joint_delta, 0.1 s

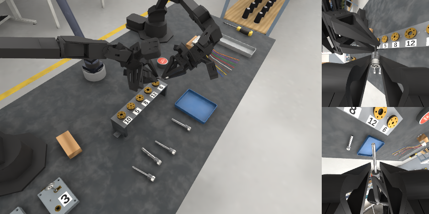R joints 59 4 103 -17 27 44, 346 -43 197, 48 55 -68, -53 80 27, 16. L joints 41 39 51 54 81 19, 377 -27 204, -41 -70 -58, 9 60 -79, 15. Camera 556 -455 637, -24 56 -79, 87 48 8

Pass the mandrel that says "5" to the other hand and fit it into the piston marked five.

R500500500499501501507 L500500500500500500496
